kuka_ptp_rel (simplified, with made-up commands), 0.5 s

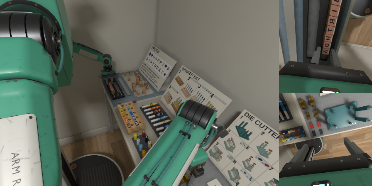R joints -3 60 -6 122 60 -98 31, 405 -423 267, 0 0 -100, 0 -100 0, 110. L joints -20 55 -13 98 49 -66 -72, 334 501 32, -1 0 -100, -100 -5 1, 29. Torso joints 879. Base. Camera 187 -626 740, 28 76 -59, 94 -34 1

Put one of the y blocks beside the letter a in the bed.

R: PTP_REL {A1 0.28, A2 -0.06, A3 -0.15, A4 -0.12, A5 0.02, A6 -0.14, A7 -0.03}
L: PTP_REL {A1 10.93, A2 -0.75, A3 -1.90, A4 -4.01, A5 2.39, A6 -6.82, A7 -3.29}
L: GRIP(32.0)
